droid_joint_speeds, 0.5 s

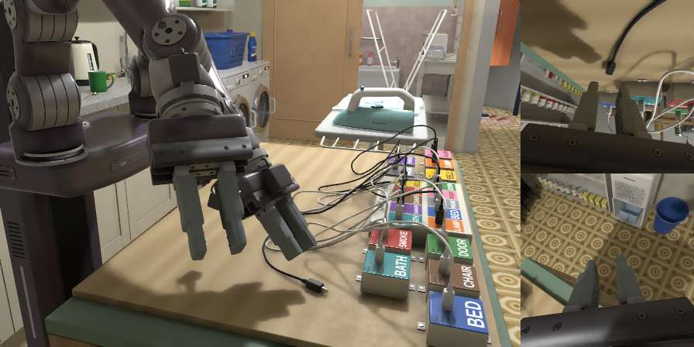R joints 27 18 31 75 -53 22 -112, 546 -516 196, 43 -56 -70, -79 -62 1, 26. L joints -48 51 32 36 -44 26 59, 567 -276 74, 65 -27 -71, 38 92 0, 26. Torso joints 684. Base. Camera 701 -860 390, -30 90 -32, 95 32 0

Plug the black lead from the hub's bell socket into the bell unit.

[-0.01, -0.01, 0.01, 0.00, -0.01, 0.01, 0.02, 0.73, 0.01, -0.02, 0.02, 0.01, -0.01, -0.02, 0.00, 0.73, 0.000, 0.000, 0.000, 0.000]
